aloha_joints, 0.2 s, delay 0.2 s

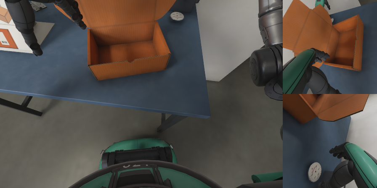R joints 78 29 -24 65 69 -86 -75, 709 -238 107, 42 -6 -91, 15 99 0, 85, tips 15 -2 125, 21 100 126, 4 97 125, -13 99 122, -28 99 105. L joints 63 46 -18 138 70 -106 16, 428 155 173, 11 12 -99, -74 68 0, 96, tips 15 12 123, 21 -106 124, 4 -106 126, -13 -107 122, -27 -103 103. Torso joints 143. Base. Head -5 50. Camera 183 -6 356, 42 -6 -91, -8 -100 2
[1.099, 0.797, -0.310, 2.402, 1.225, -1.852, 0.279, 1.00, 0.015, 0.012, 0.123, 0.021, -0.106, 0.124, 0.004, -0.106, 0.126, -0.013, -0.107, 0.122, -0.027, -0.103, 0.103, 1.353, 0.508, -0.417, 1.143, 1.207, -1.493, -1.318, 0.89, 0.015, -0.002, 0.125, 0.021, 0.100, 0.126, 0.004, 0.097, 0.125, -0.013, 0.099, 0.122, -0.028, 0.099, 0.105, 0.143, 0.000, 0.000, 0.000, -0.088, 0.874]

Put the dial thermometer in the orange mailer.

[1.098, 0.798, -0.309, 2.402, 1.225, -1.851, 0.279, 1.00, 0.015, 0.012, 0.123, 0.021, -0.105, 0.124, 0.004, -0.106, 0.125, -0.013, -0.107, 0.122, -0.028, -0.105, 0.103, 1.340, 0.462, -0.432, 1.006, 1.185, -1.405, -1.428, 0.91, 0.015, -0.004, 0.125, 0.021, 0.098, 0.125, 0.004, 0.098, 0.125, -0.013, 0.098, 0.121, -0.028, 0.099, 0.106, 0.143, 0.000, 0.000, 0.000, -0.086, 0.874]
